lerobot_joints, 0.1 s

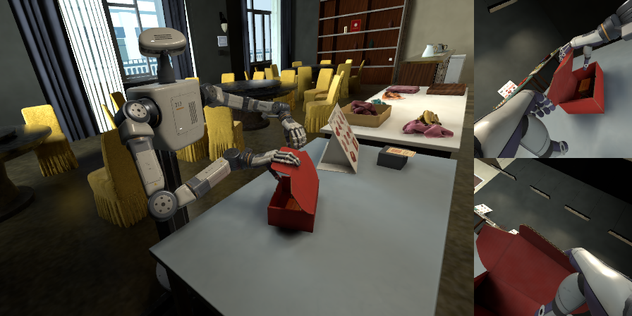R joints 32 21 -64 112 -42 -64 73, 578 6 173, 78 11 -62, 61 9 79, 91, tips 15 -6 124, 21 100 125, 4 100 125, -13 101 121, -28 103 103. L joints 21 70 -26 114 90 -39 -24, 519 261 172, 25 -25 -94, -65 68 -35, 62, tips 15 -8 125, 21 -85 125, 4 -85 125, -13 -86 122, -28 -88 109. Torso joints 693. Base. Camera 830 -783 597, -47 79 -40, 87 48 -8
{"right_j1.pos": 32.1, "right_j2.pos": 21.1, "right_j3.pos": -64.0, "right_j4.pos": 111.7, "right_j5.pos": -42.2, "right_j6.pos": -63.9, "right_j7.pos": 73.0, "right_grip.pos": 95, "right_thumb_x.pos": 15.3, "right_thumb_y.pos": -6.2, "right_thumb_z.pos": 124.3, "right_index_x.pos": 21.1, "right_index_y.pos": 99.8, "right_index_z.pos": 125.3, "right_middle_x.pos": 4.2, "right_middle_y.pos": 100.1, "right_middle_z.pos": 125.1, "right_ring_x.pos": -12.6, "right_ring_y.pos": 100.8, "right_ring_z.pos": 121.3, "right_little_x.pos": -28.4, "right_little_y.pos": 102.8, "right_little_z.pos": 103.2, "left_j1.pos": 20.7, "left_j2.pos": 69.6, "left_j3.pos": -26.0, "left_j4.pos": 113.9, "left_j5.pos": 90.4, "left_j6.pos": -39.0, "left_j7.pos": -23.8, "left_grip.pos": 64, "left_thumb_x.pos": 15.4, "left_thumb_y.pos": -8.3, "left_thumb_z.pos": 124.9, "left_index_x.pos": 20.6, "left_index_y.pos": -85.1, "left_index_z.pos": 125.2, "left_middle_x.pos": 4.3, "left_middle_y.pos": -84.9, "left_middle_z.pos": 125.4, "left_ring_x.pos": -12.7, "left_ring_y.pos": -85.9, "left_ring_z.pos": 121.7, "left_little_x.pos": -27.7, "left_little_y.pos": -87.6, "left_little_z.pos": 109.3, "t1.pos": 693.4, "forward.pos": 0.0, "left.pos": 0.0, "turn_left.pos": 0.0}

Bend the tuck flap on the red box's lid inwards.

{"right_j1.pos": 34.8, "right_j2.pos": 20.8, "right_j3.pos": -63.7, "right_j4.pos": 111.1, "right_j5.pos": -39.3, "right_j6.pos": -64.4, "right_j7.pos": 72.0, "right_grip.pos": 94, "right_thumb_x.pos": 15.2, "right_thumb_y.pos": -6.2, "right_thumb_z.pos": 124.3, "right_index_x.pos": 21.0, "right_index_y.pos": 98.9, "right_index_z.pos": 126.2, "right_middle_x.pos": 4.2, "right_middle_y.pos": 99.3, "right_middle_z.pos": 125.2, "right_ring_x.pos": -12.6, "right_ring_y.pos": 100.5, "right_ring_z.pos": 121.2, "right_little_x.pos": -28.4, "right_little_y.pos": 100.8, "right_little_z.pos": 104.2, "left_j1.pos": 20.7, "left_j2.pos": 69.5, "left_j3.pos": -26.1, "left_j4.pos": 113.8, "left_j5.pos": 90.4, "left_j6.pos": -39.0, "left_j7.pos": -24.0, "left_grip.pos": 64, "left_thumb_x.pos": 15.4, "left_thumb_y.pos": -8.4, "left_thumb_z.pos": 124.9, "left_index_x.pos": 20.6, "left_index_y.pos": -84.4, "left_index_z.pos": 125.7, "left_middle_x.pos": 4.3, "left_middle_y.pos": -84.9, "left_middle_z.pos": 125.4, "left_ring_x.pos": -12.6, "left_ring_y.pos": -86.0, "left_ring_z.pos": 121.6, "left_little_x.pos": -27.8, "left_little_y.pos": -87.8, "left_little_z.pos": 109.2, "t1.pos": 694.1, "forward.pos": 0.0, "left.pos": 0.0, "turn_left.pos": 0.0}
